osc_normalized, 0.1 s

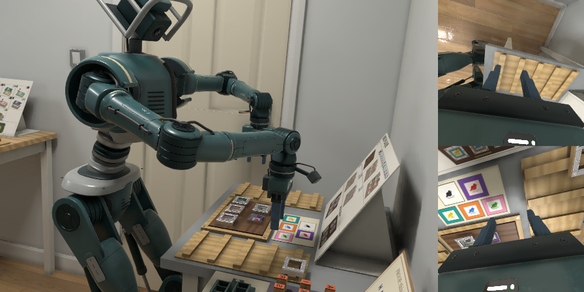R 509 -117 862, 0 0 -100, 0 -100 0, 66. L 359 296 906, 0 1 -100, 100 1 0, 43. Base. Camera 648 -1158 1282, -28 93 -22, 95 30 6

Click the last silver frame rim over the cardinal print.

[0.057, -0.122, 0.000, 0.000, 0.000, 0.000, -0.21, 0.000, 0.000, 0.000, 0.000, 0.000, 0.000, 0.22, 0.000, 0.000, 0.000]
